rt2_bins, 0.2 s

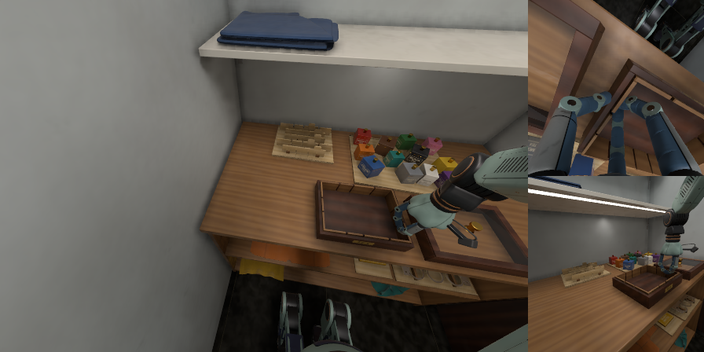R 344 -166 46, 0 1 -100, 0 100 1, 8, tips 0 -16 145, 2 8 145, -8 8 144. Base. Camera 64 223 565, 62 10 -78, 16 -99 0

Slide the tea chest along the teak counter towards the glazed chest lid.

0 125 114 129 128 128 128 236 128 128 128 128 128 128 128 128 128 128 128 128
